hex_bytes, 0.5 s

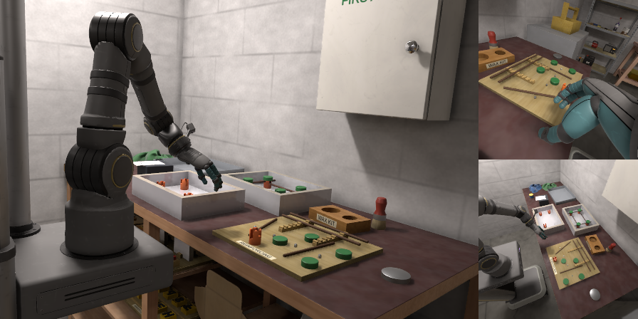R -61 252 1084, 37 87 34, 66 1 -75, 46, tips 13 10 104, 18 68 105, 3 69 105. Camera 1199, 1 17 99, 100 -6 0

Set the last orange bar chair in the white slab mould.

730DB889C6917F5A846C1800800800800800800800800800
